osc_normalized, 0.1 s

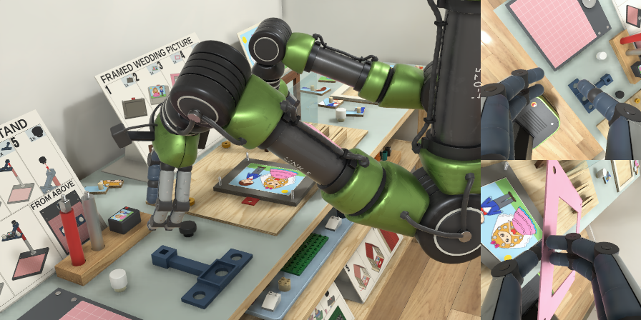R 525 -196 171, 2 -68 -73, -35 -69 63, 0, tips 0 -18 147, 12 -7 133, -12 -8 133. L 442 360 271, 32 12 -94, 73 -66 17, 42, tips 0 30 146, 12 -29 147, -12 -29 147. Base. Camera -46 907 684, 48 -76 -44, -86 -50 -8

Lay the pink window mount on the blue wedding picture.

[0.042, 0.077, -0.089, -0.105, 0.048, 0.150, 1.00, 0.000, 0.000, 0.000, 0.000, 0.000, 0.000, 0.000, 0.000, 0.000, 0.000, 0.000, 0.000, 0.000, 0.000, 0.000, 0.32, 0.000, 0.000, 0.000, 0.000, 0.000, 0.000, 0.000, 0.000, 0.000, 0.000, 0.000, 0.000]
